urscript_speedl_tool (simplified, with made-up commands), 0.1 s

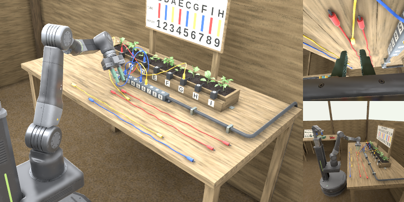R -131 787 1572, 41 72 -56, 81 -1 58, 24. Base. Camera 866, 2 50 87, 100 -4 0

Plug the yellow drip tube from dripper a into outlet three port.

speedl(in_tool([0.007, -0.011, 0.026, 0.04, -0.05, -0.08]), a=5)
rq_move(200)
set_base([0.000, 0.000, 0.00])
